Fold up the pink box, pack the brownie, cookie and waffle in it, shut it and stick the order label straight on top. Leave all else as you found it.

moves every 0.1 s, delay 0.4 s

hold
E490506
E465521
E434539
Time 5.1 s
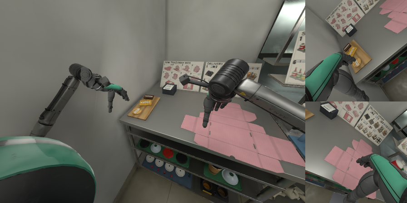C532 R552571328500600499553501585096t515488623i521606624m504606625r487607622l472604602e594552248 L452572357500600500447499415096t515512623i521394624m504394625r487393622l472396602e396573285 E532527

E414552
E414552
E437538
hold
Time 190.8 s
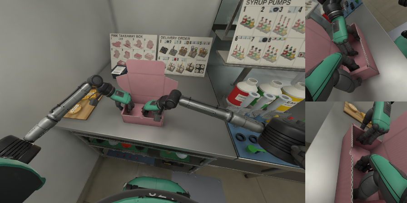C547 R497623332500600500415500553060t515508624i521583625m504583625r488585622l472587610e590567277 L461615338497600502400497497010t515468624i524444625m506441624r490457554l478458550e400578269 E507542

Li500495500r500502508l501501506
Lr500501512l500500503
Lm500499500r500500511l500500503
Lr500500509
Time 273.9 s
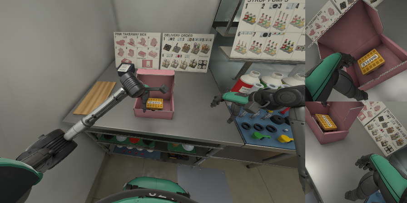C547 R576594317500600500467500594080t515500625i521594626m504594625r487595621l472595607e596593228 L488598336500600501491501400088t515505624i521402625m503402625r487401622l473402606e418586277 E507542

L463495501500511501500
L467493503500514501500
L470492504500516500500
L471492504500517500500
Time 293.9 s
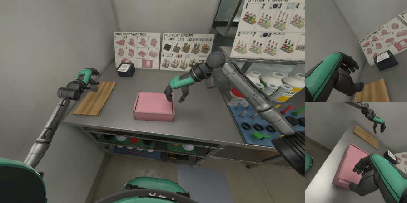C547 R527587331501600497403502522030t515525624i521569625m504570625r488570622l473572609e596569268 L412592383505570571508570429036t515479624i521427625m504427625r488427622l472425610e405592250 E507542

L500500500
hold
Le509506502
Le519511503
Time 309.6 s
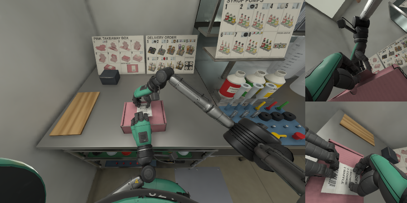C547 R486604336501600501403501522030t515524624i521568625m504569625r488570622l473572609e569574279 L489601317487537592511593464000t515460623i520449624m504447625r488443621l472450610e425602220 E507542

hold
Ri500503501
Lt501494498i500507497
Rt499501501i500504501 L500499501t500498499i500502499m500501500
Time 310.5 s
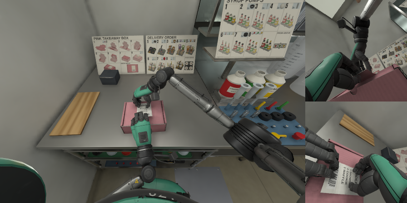C547 R486604336501600501403501522030t515524624i521568625m504569625r488570622l473572609e569574279 L489601317487537592510593464000t515460623i521449624m504447626r488443621l472450610e424602220 E507542

Rt499500500m501502501 L499497501t500512500i500487501m500488500r500489501l500484500
L499497500t501513500i500489501r500491501
Rt500499500 L500498500t501511499i500493500r500496501
Lt501506499r499501500l500496499
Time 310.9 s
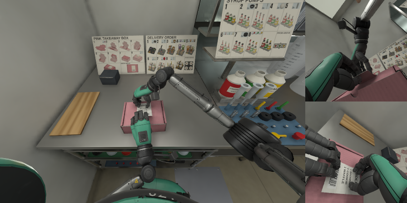C547 R486604336501600500403501522029t515525625i521569626m504569625r488570622l473572609e569574279 L489599317487537592511593464003t515464624i521447624m504444625r488440621l473448610e424602220 E507542

L500499500
Lt501500500i500499500
L500500498t501499500l500499500
Rm500503501 L500500497t501497500
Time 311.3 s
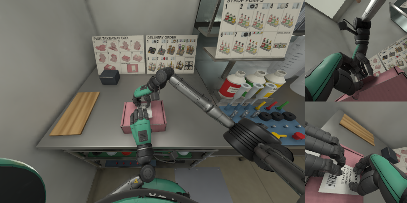C547 R486604336501600501403501522029t515525625i521569625m504569625r488570622l473572609e569574279 L489598317487537592510593464029t515478624i521434625m504433625r488430622l472432610e424602220 E507542

Rt500499499i500504501 L501500496t500497500
Rt500499500 L501500495t500496500
Rt500499500 L501500493t500496500
Ri500503501 L501500491t500496500
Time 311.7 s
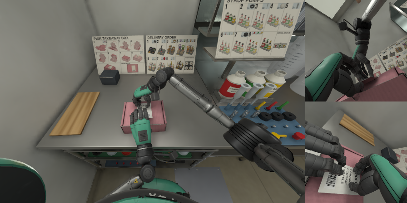C547 R486604336501600501403501522030t515525624i521569625m504569625r488570622l473572609e569574279 L489598317487537592510593464033t515481624i521433625m504432625r487432621l472430609e424602220 E507542

Rt501504499i500499500m500500501 L501499488
Rt501509498i499497499m500498500 L501499484t500497500
Rt501510498i499496499 L501499481
L502499481t500499500
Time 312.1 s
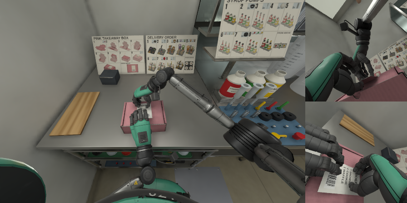C547 R486604336500600500402500522030t515524624i521569625m504569625r488570622l473572609e570574279 L489598316487537592510593464030t515478624i521433625m504432625r487432621l472430609e424602219 E507542

R503510500t499493502i500502501m500502501 L501499488
Ri500503502m500504502
R503511500
Rt499492502i500503502m500504502
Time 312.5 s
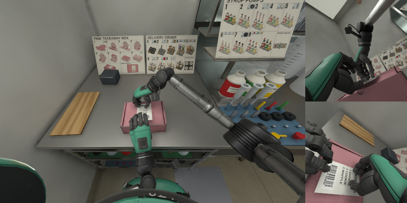C547 R486604336500600501402500522021t516531623i521567624m504567624r488570622l473572609e570575279 L489598309487537592510593464027t515475625i521433625m504432625r487432621l472430609e423601216 E507542

Rt499492501i500504501
Rt499492501m499504501
Rt499492501i501505501 L500501503
Rt499492501m499505501
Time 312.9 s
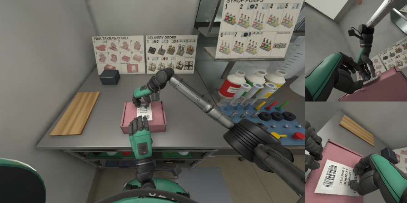C547 R485604336500600501403500522024t516529624i521568625m504568625r488570622l473572609e569575279 L490597306487537592511593464026t515474624i521433625m504432625r487432621l472430609e422600214 E507542

Rm500504502
Ri500505502m500504502
Rt499492501i500506502
hold
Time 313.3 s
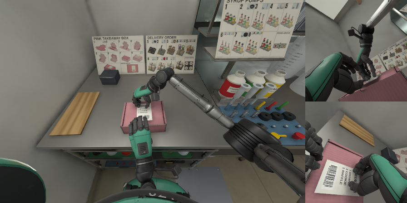C547 R485604336500600501403500522027t515526624i521568625m504568625r488570622l473572609e569575279 L490598306487537592511593464026t515474624i521433625m504432625r487432621l472430609e422600214 E507542

R502508500t499496501 L490497496
R502500500t499498501i500506501 L473492485
R502495493t500501500 L458490480
R502492480499500499500t501505499m500501501 L450493483
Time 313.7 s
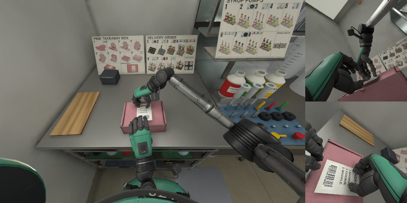C547 R486604336500600501403500522032t515522624i521568625m504570625r488570622l473572609e569575279 L490598306487537592511593464026t515474624i521433625m504432625r487432621l472430609e422600214 E507542

R503497475498500499500t501505499i500497499m500498499 L448496487
R502507482i500496499m500497499 L448496488
R502511491t500502500 L459497492
L480499497
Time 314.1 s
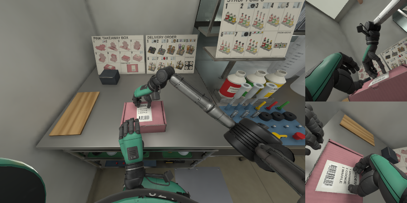C547 R486603335501600500403501522039t514519625i521573627m504573627r488570622l473572609e570574278 L479595300487538592510593464026t515474624i521433625m504432625r487432621l472430609e411594210 E507542

Ri500499500m500499500
L500500500
Rm501499500
R500504500
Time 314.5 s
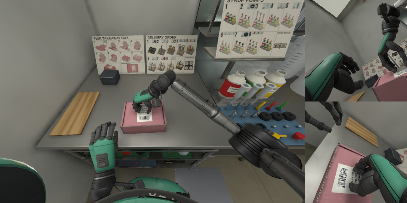C547 R487604327502600499403502522032t515523624i521570626m504570625r488570622l473572609e574577276 L459593296488537592510593464026t515474624i521433625m504432625r487432621l472430609e390577212 E507542

R500505500
R501506500
Rm500501501
R501507500
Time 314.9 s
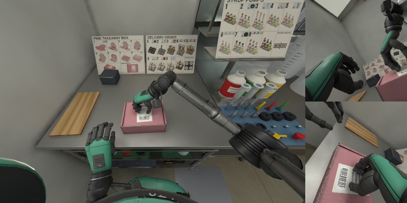C547 R487604327501600499403502522030t515524625i521570626m504569625r488570622l473572609e574577276 L458593295487537592511593464026t515474624i521433625m504432625r487432621l472430609e390577211 E507542

hold
Rm500502501
R502507500
Rm499503501
hold
Rm499503501
R501503500m500504501
R501496500
R501491492500499498500
R501490479m500501501
R501497476m500498500
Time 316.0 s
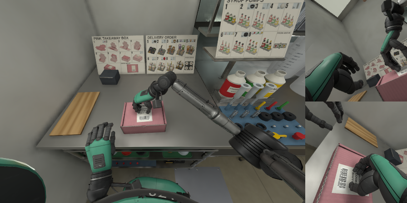C547 R487604327501600499403501522030t515524624i521569625m504568625r488570622l473572609e574577275 L458593295487537592511593464026t515474624i521433625m504432625r487432621l472430609e390577212 E507542

R501507483500500499500
R501510492m500498499
hold
hold
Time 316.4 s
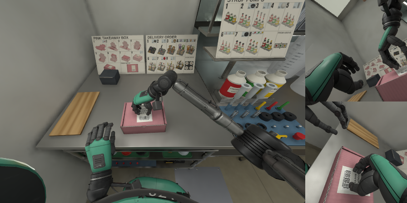C547 R488601321503600499402503522032t515524624i521569626m504572626r488570622l473572609e575577275 L458593295487537592511593464026t515474624i521433625m504432625r487432621l472430609e390577211 E507542

hold
R500500500
R500502500
R500505500
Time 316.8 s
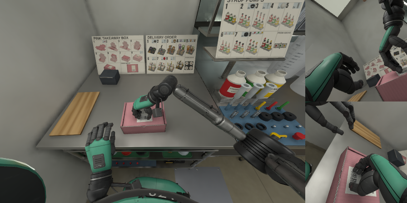C547 R488604318503600499402504522030t515524625i521569626m504569625r488570622l473572609e577579272 L458593295487537592511593464026t515474624i521433625m504432625r487432621l472430609e390577211 E507542

R500507500
R501508500
R501508500i500502500
hold
Ri500503501m500502501
hold
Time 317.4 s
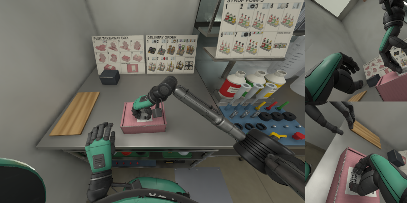C547 R487604318502600499402503522029t515524625i521568625m504568625r488570622l473572609e577579273 L458593295487537592511593464026t515474624i521433625m504432625r487432621l472430609e390577212 E507542

Ri500504501m500503502
hold
Ri500505501
R501502500t500494500i500511501m501510502r500505500l500505500 Lt500506500i500494500m500494500r500494500l500494500
R501492500t501487500i500519501m501517502r500511500l500511500 Lt500511500i500489500m500489500r500489500l500490500
R505483499t500485500i500523500m501520501r500513500l500513500 Lt500515500i500484500m500485500r501487500l500485500
R511477498t500490499i500510499m500512499 Li500489500r500489500
R522478495t500496500i500499500m499502499r500505500l500504500
R534480493i500495500m499497499 Lt500503500r500497500
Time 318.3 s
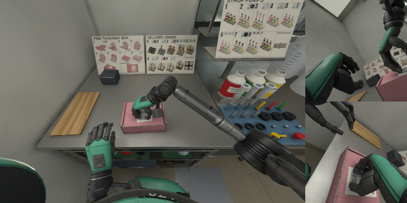C547 R487604318502600499402503522032t515523625i521570625m504569625r488571622l473573609e577579273 L458593295487537592511593464029t515475624i521431625m504431625r487431621l472429609e390577212 E507542

R542482492
R545483492m500498500
R546483492
R546483492
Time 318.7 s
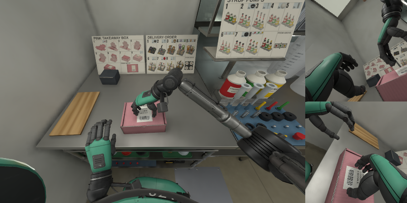C547 R493596317503600499402503522064t515509624i521588625m504588625r488584622l473586609e581577273 L458593295487537592511593464058t515489624i521416625m504416626r487416622l472414609e390577211 E507542

R546483492
R546482492
R536486494
R517494497
